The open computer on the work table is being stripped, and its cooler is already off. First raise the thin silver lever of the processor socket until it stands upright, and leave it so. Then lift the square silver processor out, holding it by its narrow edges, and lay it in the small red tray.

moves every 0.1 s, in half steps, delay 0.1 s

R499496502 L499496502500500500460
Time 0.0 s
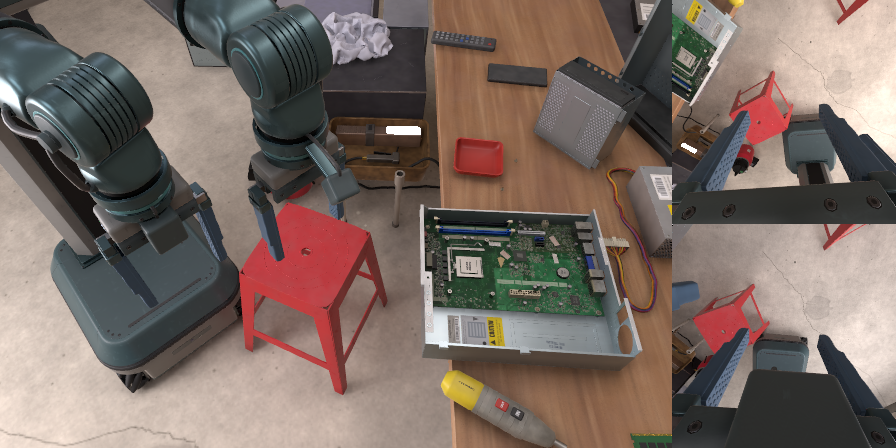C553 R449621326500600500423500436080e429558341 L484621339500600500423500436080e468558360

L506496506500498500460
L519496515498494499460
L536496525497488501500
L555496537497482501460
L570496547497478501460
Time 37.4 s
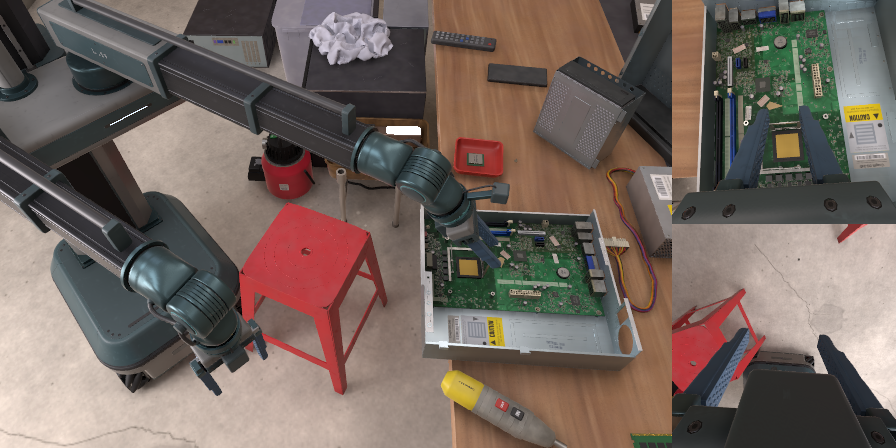C553 R449699326500600500423500436080e429636341 L561688372558581495491500400034e504636390

L472500503499500502500
L472502503499500504500
L473508504502500508500
L474512502501500513500
L479514503502500516500
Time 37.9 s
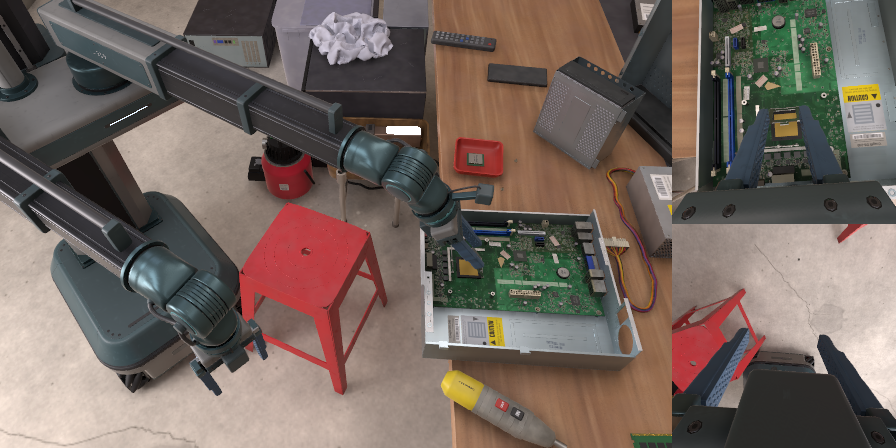C553 R449700326500600500423500436080e429637341 L554690373554584495491500400034e499637391

L482514502502500516500
L484514502502500518500
L489516502501500520500
L492514502502500523500
L493514500502500523500
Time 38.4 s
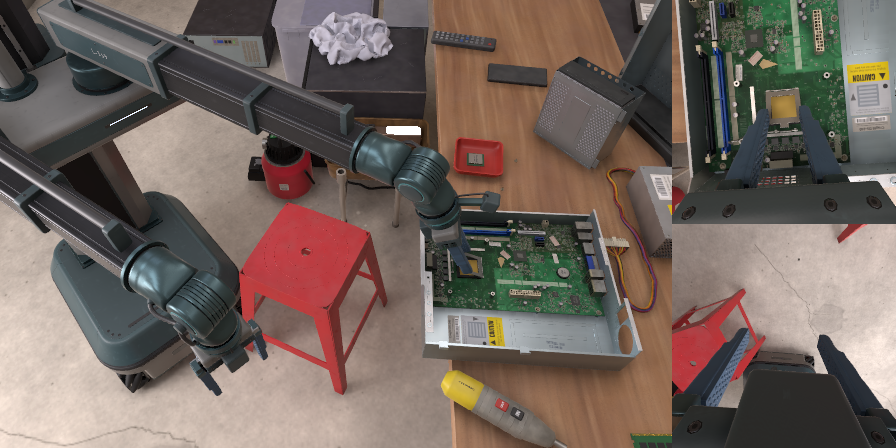C553 R449700326500600500423500436080e429637341 L550695373539592496491500400034e504637391

L496510499503500521500
L497508501502500518500
L497504501500500517500
L499502502500500514500
L499500502502500511500
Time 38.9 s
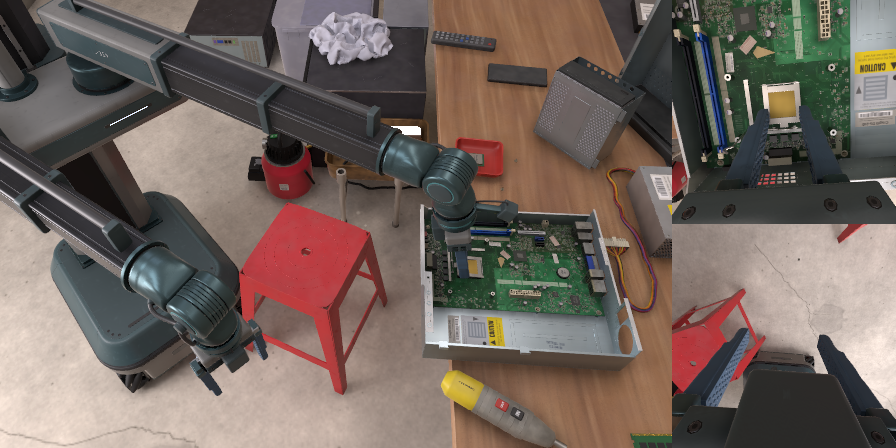C553 R449700326500600500423500436080e429637341 L549698373522597497491499400034e513637389

L497498501502500508500
L497498501500500507500
L499498502500500507500
L500498500501500506500
L498496499501500506500
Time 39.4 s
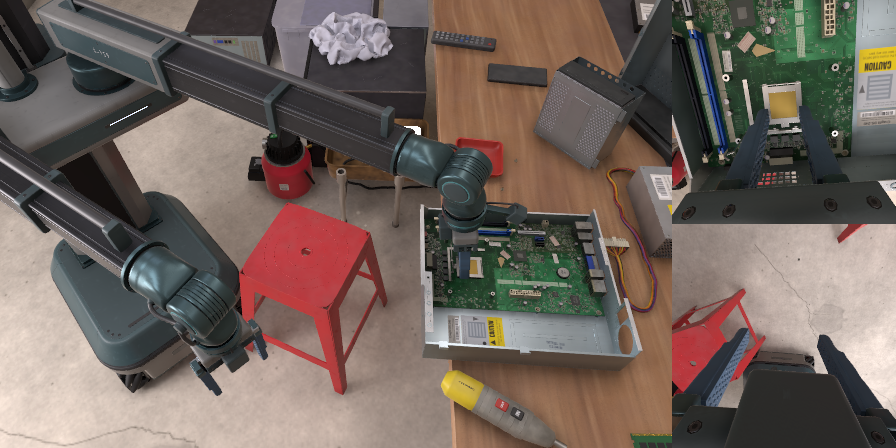C553 R449700326500600500423500436080e429637341 L550699373515599498491500400034e519637389

hold
hold
hold
R500488500e501492498 L497488501e503492499
R500474500e501478498 L497474501e503478499
R497458501e500464500 L497458501e503464499
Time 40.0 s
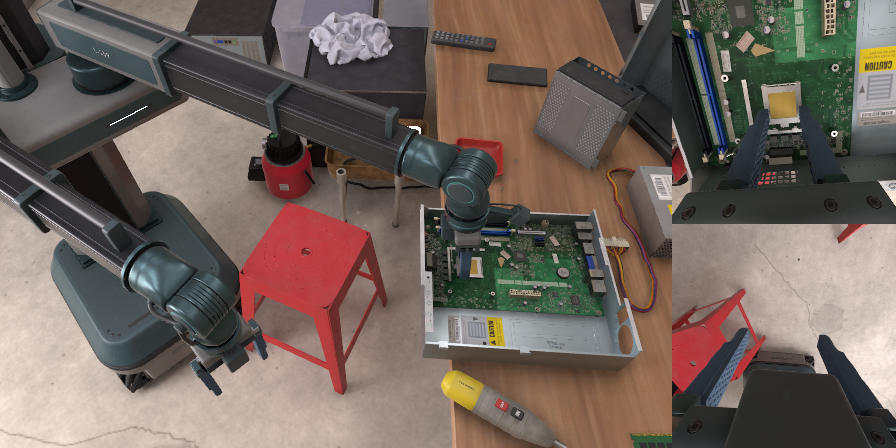C553 R449699326500600500423500436080e429636341 L550699373513599499491500400034e520636388

R496446502e500456500 L499446502e501456498
R497438501e500456500 L499436502e500456500
R498438499e501456498 L498438499e500456500
R498438499e501456498 L498438499e501456498
R499440502e500456500 L498440499501500503500e504456498
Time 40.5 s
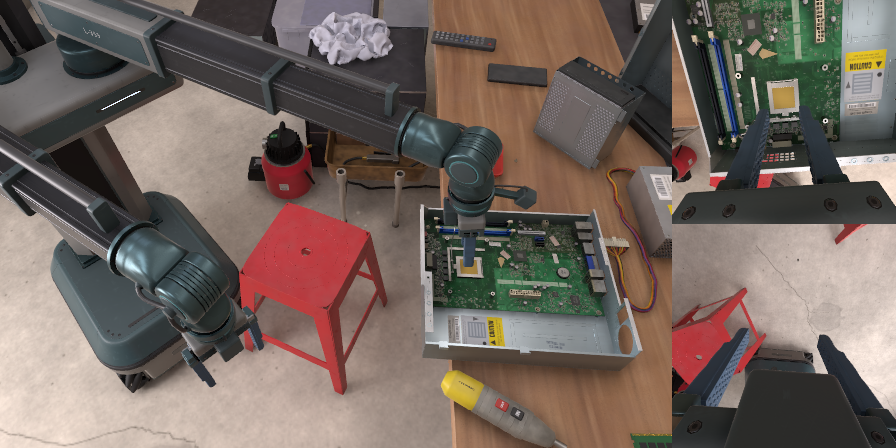C553 R449688326500600500423500436080e429625341 L550687373513599499491500400034e520625388

R499438502e500456500 L497438501e503456499
R497440501e500456500 L499440502e500456500
R497440501e500456500 L499440502e500456500
R497448501e501456498 L497448501e503456499
R499462502e501466498 L497462501e503466499
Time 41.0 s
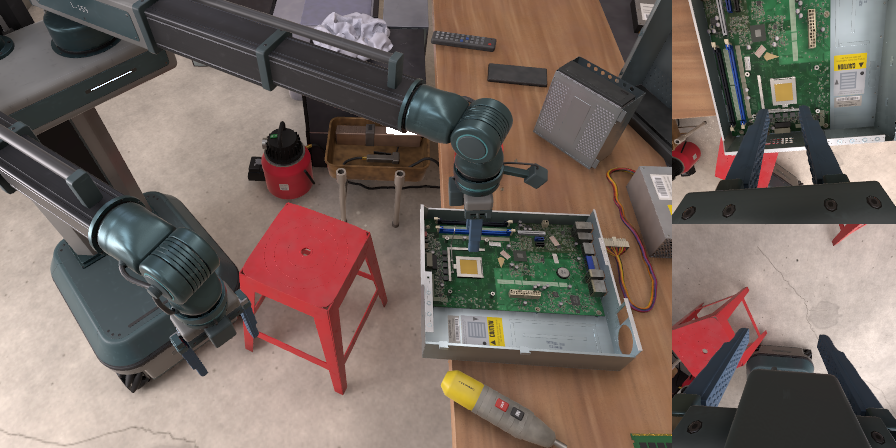C553 R449675326500600500423500436080e429612341 L550675373513599499491500400034e520612388

L497480501
hold
R498498499
hold
hold
